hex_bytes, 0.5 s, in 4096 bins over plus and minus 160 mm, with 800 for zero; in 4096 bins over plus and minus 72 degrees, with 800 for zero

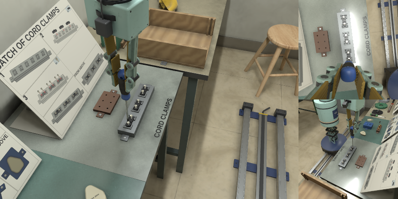R -70 505 572, 0 100 0, 85 0 -53, 32. Camera 726, 0 71 70, 100 0 0

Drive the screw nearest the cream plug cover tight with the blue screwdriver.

7F882080A7FA805319FFF
